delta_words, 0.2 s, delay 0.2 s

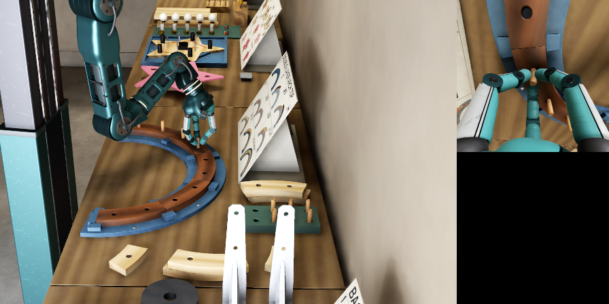R -75 882 1824, 0 100 0, -95 0 30, 8, tips 0 -12 152, 11 6 152, -10 6 152. Base. Camera 1788, 1 45 89, 100 -2 0

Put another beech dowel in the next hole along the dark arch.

R right 1 up 1 away 1 tipaway 0 open 5t500498500i503501500m497501500 B500500500
